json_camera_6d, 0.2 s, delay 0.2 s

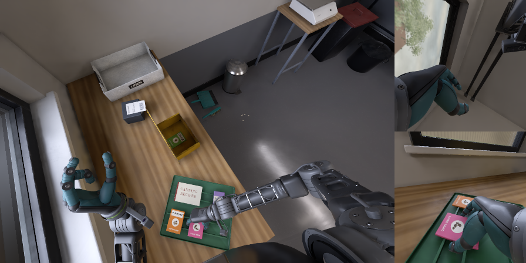R -1 460 758, -9 78 62, -98 -17 7, 47, tips 15 5 124, 15 90 126, 6 43 74, -10 40 66. L -206 58 302, 16 -97 -18, 57 -6 82, 25, tips 15 -19 124, 16 -75 126, 6 -44 74, -10 -40 66. Base. Head -22 68. Camera 897, 0 -38 -93
{"right": {"position": [-0.001, 0.460, 0.758], "rotation": [-0.161, 0.599, -0.785, -0.983, -0.170, 0.073], "gripper": 0.047, "thumb": [0.015, 0.005, 0.124], "index": [0.015, 0.090, 0.126], "middle": [0.006, 0.043, 0.074], "ring": [-0.010, 0.040, 0.066]}, "left": {"position": [-0.206, 0.058, 0.302], "rotation": [0.802, 0.240, -0.547, 0.574, -0.057, 0.817], "gripper": 0.025, "thumb": [0.015, -0.019, 0.124], "index": [0.016, -0.075, 0.126], "middle": [0.006, -0.044, 0.074], "ring": [-0.010, -0.040, 0.066]}, "base": [0.000, 0.000, 0.000], "head": [-0.381, 1.182]}

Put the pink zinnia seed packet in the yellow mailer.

{"right": {"position": [-0.001, 0.460, 0.755], "rotation": [-0.161, 0.599, -0.785, -0.983, -0.170, 0.072], "gripper": 0.029, "thumb": [0.015, 0.015, 0.124], "index": [0.015, 0.082, 0.125], "middle": [0.006, 0.043, 0.071], "ring": [-0.010, 0.040, 0.063]}, "left": {"position": [-0.206, 0.058, 0.302], "rotation": [0.802, 0.240, -0.547, 0.574, -0.057, 0.817], "gripper": 0.024, "thumb": [0.015, -0.020, 0.125], "index": [0.015, -0.074, 0.125], "middle": [0.006, -0.044, 0.074], "ring": [-0.010, -0.040, 0.066]}, "base": [0.000, 0.000, 0.000], "head": [-0.381, 1.182]}
